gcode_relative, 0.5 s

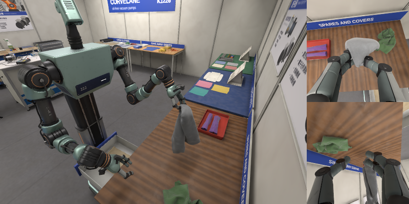R 491 -155 1043, 33 52 -79, -84 54 0, 36, tips 0 -27 146, 12 26 147, -12 26 147. L 595 221 1242, 56 1 -83, -11 -99 -8, 1, tips 0 12 146, 12 -6 147, -12 -6 148. Base. Camera 829 -418 1716, -47 69 -55, 83 56 -2

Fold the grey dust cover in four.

T1 G91 G1 X0.0 Y0.0 Z0.0 A0.0 B0.0 C0.0 S35.5
T2 G91 G1 X-3.1 Y2.5 Z-20.6 A-0.2 B3.5 C0.0 S0.0
